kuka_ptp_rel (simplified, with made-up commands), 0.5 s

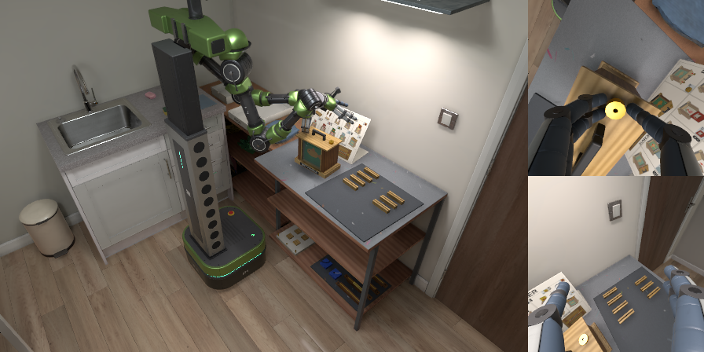R joints 56 10 133 57 -94 77, 472 -559 451, 71 -50 -50, -57 -82 0, 126, tips 0 -75 146, 12 74 147, -12 74 147. L joints -56 42 56 -39 -94 -98, 492 -261 209, -1 -1 -100, 86 52 -2, 26, tips 0 23 145, 12 -21 146, -12 -21 147. Torso joints 734. Base. Camera -762 -1573 1331, 45 63 -63, 79 -61 -4

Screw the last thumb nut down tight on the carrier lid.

R: PTP_REL {A1 0.03, A2 -0.04, A3 0.13, A4 0.03, A5 -0.04, A6 0.05}
L: PTP_REL {A1 0.36, A2 3.61, A3 -6.65, A4 1.67, A5 -5.09, A6 11.46}
L: GRIP(29.4)
